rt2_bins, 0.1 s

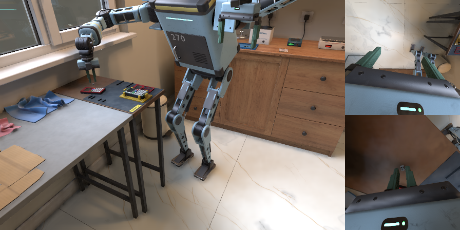R 481 -398 787, -1 0 -100, -86 52 1, 17. L 366 415 1093, 0 0 -100, 0 -100 0, 110. Base. Camera 1106 766 1288, -64 -56 -52, -65 76 -3

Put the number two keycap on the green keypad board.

0 128 128 126 128 128 128 214 128 128 128 128 128 128 0 128 128 128
